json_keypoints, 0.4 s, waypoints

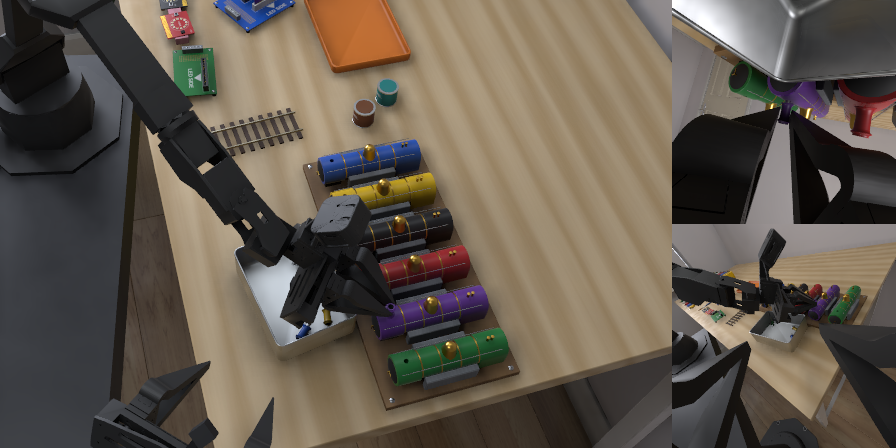R 334 -54 167, 49 79 -36, 83 -55 -6, 66. L 499 77 69, 78 -37 -50, 43 90 1, 10. Camera 373 -317 836, 9 55 -83, 100 -9 5
{"right": {"points": [274.4, -149.0, 209.7, 297.9, -30.4, 169.5, 369.5, -77.6, 163.9]}, "left": {"points": [404.6, 121.3, 128.6, 505.2, 90.8, 68.8, 492.2, 63.4, 68.5]}}

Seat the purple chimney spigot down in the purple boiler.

{"right": {"points": [274.3, -149.1, 209.9, 297.7, -30.5, 169.4, 369.4, -77.7, 163.9]}, "left": {"points": [404.5, 121.3, 124.8, 504.3, 88.2, 65.6, 493.3, 65.2, 65.4]}}
